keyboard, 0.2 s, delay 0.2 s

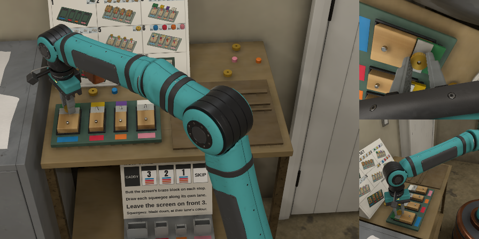R -327 1159 1279, 0 100 0, -59 0 80, 24. Camera 1211, 0 69 73, 100 1 0

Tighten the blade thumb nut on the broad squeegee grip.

> e18 x24
